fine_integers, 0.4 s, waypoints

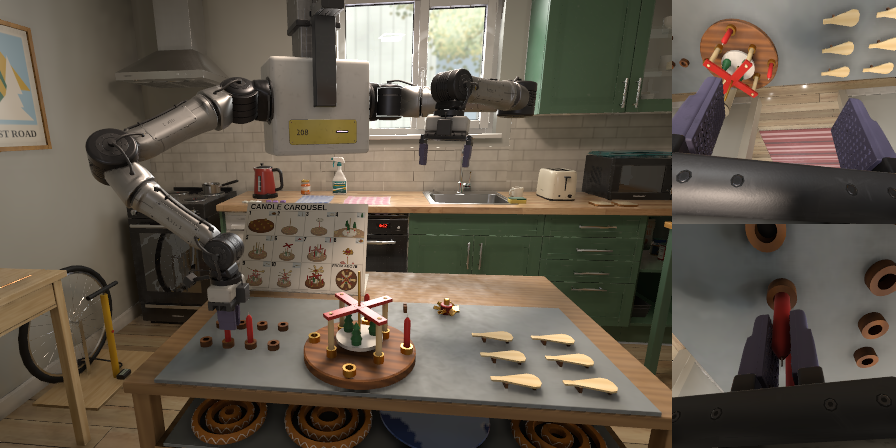R 348 -321 930, 0 0 -100, -90 44 0, 13. L 406 204 1287, 5 -10 -99, 70 71 -3, 90. Base. Camera 1216 -350 1360, -92 31 -23, 33 95 -1
34806,-32070,93043,16614,-26628,16,1340,40564,20368,128712,11554,28275,-1076,9000,0,0,0

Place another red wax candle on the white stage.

34803,-32068,94342,16616,-26635,12,702,40580,20370,128715,11554,28274,-1075,9000,1,1,0
